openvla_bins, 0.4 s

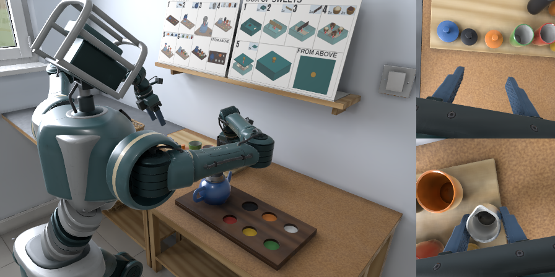R 117 80 1295, 19 78 60, 75 28 -60, 46. L -203 -76 1315, 30 77 57, 60 31 -74, 68. Base. Camera 631, 1 -92 -40

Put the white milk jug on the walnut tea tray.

129 120 123 128 128 128 84 128 128 128 128 128 128 157 128 128 128
